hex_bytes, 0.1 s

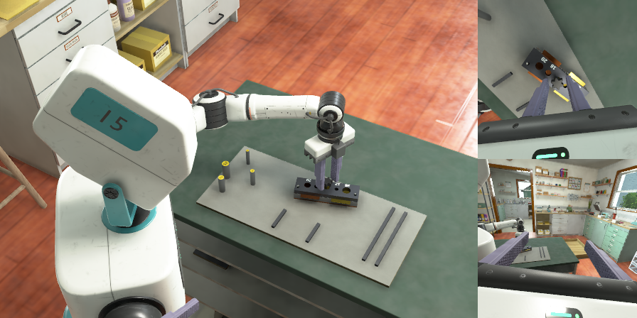R -71 897 536, 73 7 68, 68 8 -73, 128. L 175 1291 1238, 0 100 1, 83 -1 56, 39. Base. Camera 1363, -3 70 72, 100 5 0

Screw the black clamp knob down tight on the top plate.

8008008008008008000008008008008008017F2DF8800800800
